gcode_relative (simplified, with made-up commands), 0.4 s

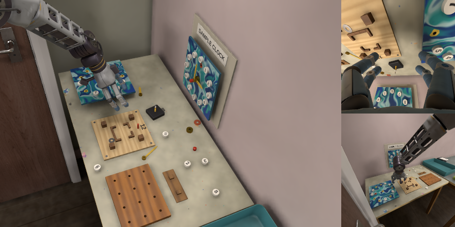R 853 264 887, 40 -18 -90, 24 97 -9, 87, tips 18 -50 147, 18 53 147, -18 50 147, -18 -50 147. Base. Camera 630 -572 1723, 32 60 -73, 91 -40 7

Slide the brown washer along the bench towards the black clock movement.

G91 G1 X39.8 Y-64.1 Z2.8 A-2.7 B-5.4 C-12.7 S121.3
M100 (thumb) 0.0 -14.3 0.2
M100 (index) 0.0 13.7 0.3
M100 (middle) 0.0 13.9 0.2
M100 (ring) 0.0 -14.1 0.3
